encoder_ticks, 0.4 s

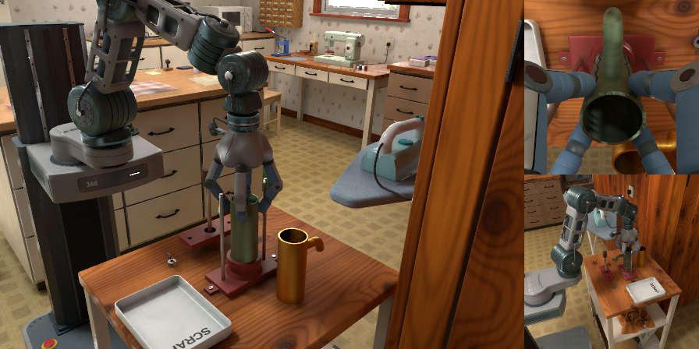R joints -8 -14 18 104 0 58 -27, 577 162 172, 0 0 -100, 66 75 0, 50, tips 0 -33 156, 34 0 157, 0 36 157, -35 0 157. Torso joints 586. Camera 1190 -279 564, -72 57 -40, 62 79 2
1962,1888,2257,3228,2047,2705,1744,50,0,-33,156,34,0,157,0,36,157,-35,0,157,586

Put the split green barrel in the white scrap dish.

1962,1889,2247,3218,2048,2726,1744,35,0,-7,144,-7,0,132,0,-8,131,7,0,132,586
